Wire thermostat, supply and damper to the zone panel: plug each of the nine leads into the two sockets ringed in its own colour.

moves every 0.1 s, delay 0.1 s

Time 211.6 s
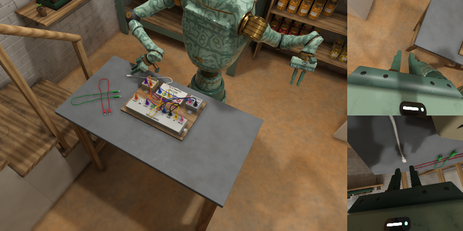C555 R437789534426567503496500400024e440730590 L657742466483586452406500534020e656740548

R487518501
R492518501
R496516500
R499511500
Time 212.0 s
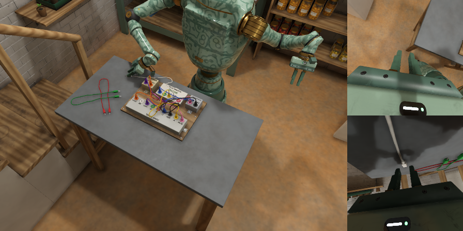C555 R431795534426567504496500400024e440730591 L657742466483586452406500534020e656740548

R500506500500500500476
hold
hold
R499501500
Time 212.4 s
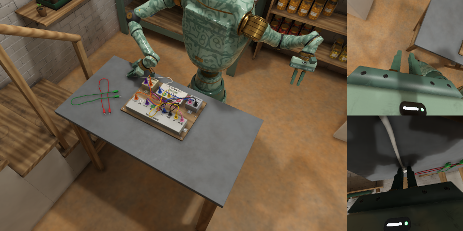C555 R431798535426567503496501400011e441731590 L657742466483586452406500534020e656740548

hold
hold
R500488500
R500472500500501499500
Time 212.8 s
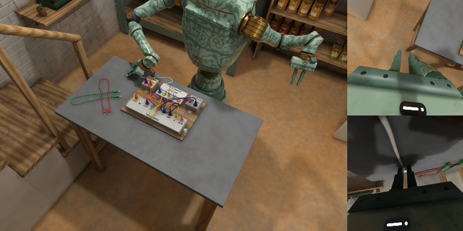C555 R431798535426567503496501400011e441730591 L657742466483586452406500534020e656740548

R501454498499504497500e491481503
R503443495499510493500
R505445489498517487500
R507454483496523483500
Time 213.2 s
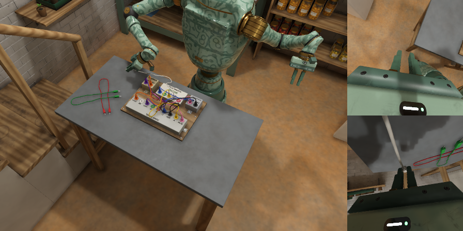C555 R432778533432573509486500401011e437722589 L657742466483586452406500534020e656740548

R510465477494527481500
R512473474492528480500
R514480471490527481500
R514485469487527483500
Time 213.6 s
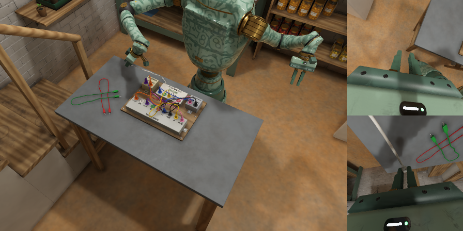C555 R436765523461589523450500413011e435711578 L657742466483586452406500534020e656740548

R514489467486527484500
R515492466484526485500
R515495465483526487500
R515497465482526489500
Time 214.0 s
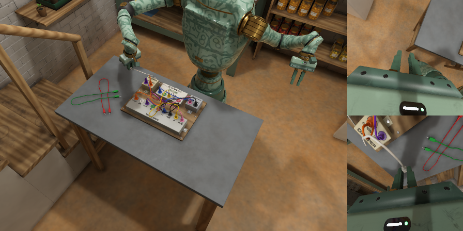C555 R442761511487598516423500436011e436710573 L657742466483586452406500534020e656740548

R515499465481527491500
R515500466480527493500
R515502466479527495500
R515503467478526497500e506523505
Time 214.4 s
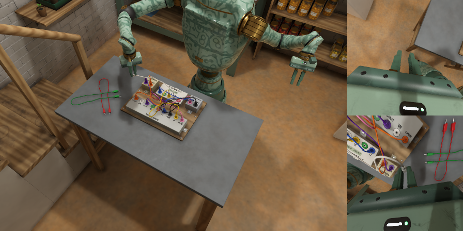C555 R449760494503599487403500476011e437715572 L657742466483586452406500534020e656740548

R514505468478526500500
R513508471478527502500
R512511473478527504500
R511515476479526505500
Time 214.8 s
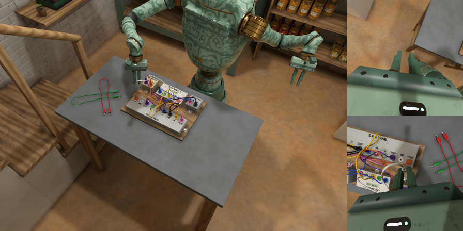C555 R454762483495592461401499511011e440723573 L657742466483586452406500534020e656740548

R509523480480525507500
R507531486482523508500
R505531492489515506500
R502526498
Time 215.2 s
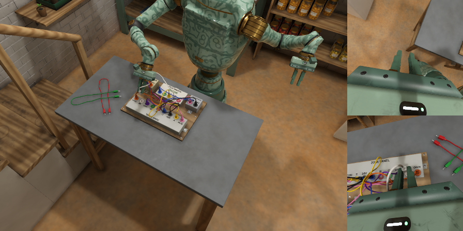C555 R459774474468576443413500549011e450739571 L657742466483586452406500534020e656740548

R498516505499500501500
R496506509
hold
hold
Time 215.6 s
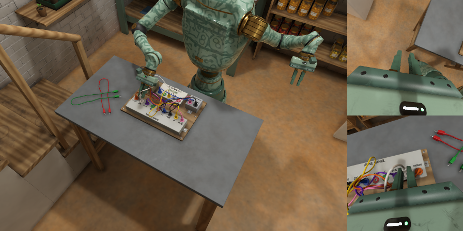C555 R458779475466574442413500550011e450741574 L657742466483586452406500534020e656740548

hold
hold
R501506501
R502513501499500500500
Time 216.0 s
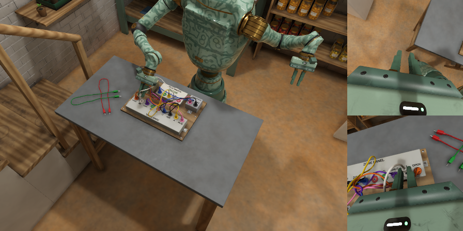C555 R458779475466574442413499550011e450741574 L657742466483586452406500534020e656740548

R502512500
R501508500
R501507501
R500509501
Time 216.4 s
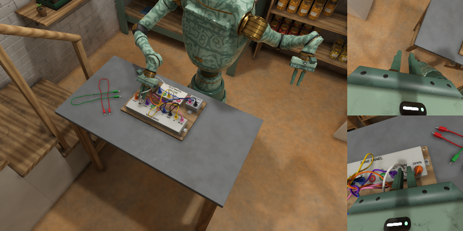C555 R458783475466574441413500550011e451742575 L657742466483586452406500534020e656740548

R500516501
R499522500
R499516500
hold
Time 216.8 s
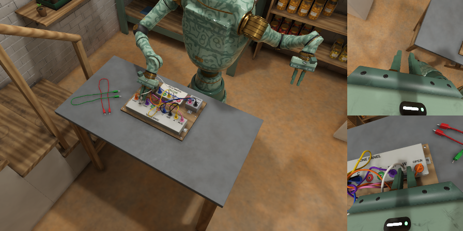C555 R459786475466573441413500549011e452744575 L657742466483586452406500534020e656740548

R499506501
R499501501
R499499501
hold
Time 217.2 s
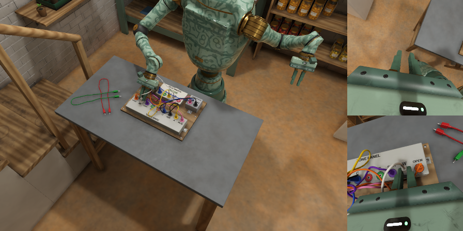C555 R458787475467574442413500549011e452744575 L657742466483586452406500534020e656740548

hold
hold
R500499501499501500510
R500499501499501500509
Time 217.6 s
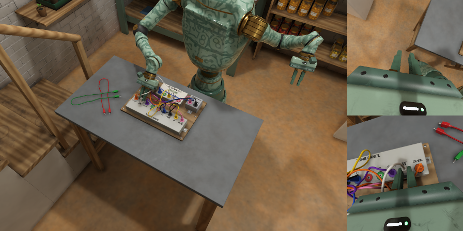C555 R458787475467574442413500549011e452743575 L657742466483586452406500534020e656740548

R500501501
R500502501500501500500
R500500502
R504492507
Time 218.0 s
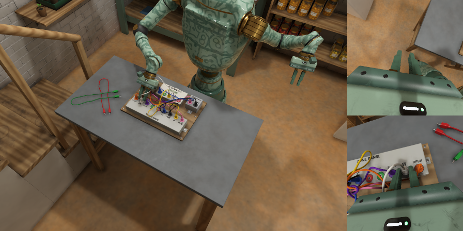C555 R458786475466574442413500550020e452744575 L657742466483586452406500534020e656740548

R508482513e494495508
R511467519e491491509
R513455521e490490507
R514447522e491489503
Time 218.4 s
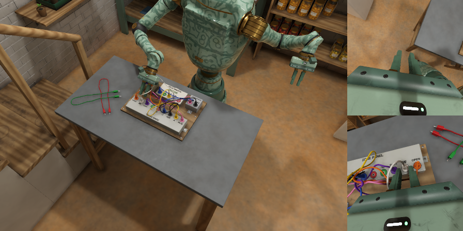C555 R461776481466574442413500550020e449741579 L657742466483586452406500534020e656740548

R511447518e491487498
R507458512
R504472506
R502485503
